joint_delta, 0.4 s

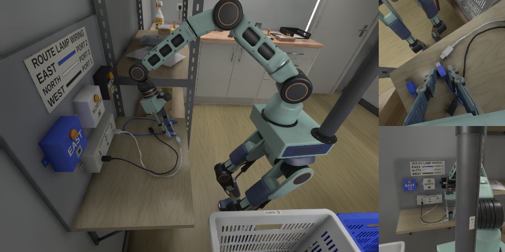R joints 20 50 15 82 -5 73 -162, 499 -60 885, -37 16 -91, 40 91 0, 30. Torso joints 355. Base. Camera 548 580 1426, -17 -76 -62, -98 16 7

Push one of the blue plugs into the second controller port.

R500500500500501500502470 B500500500
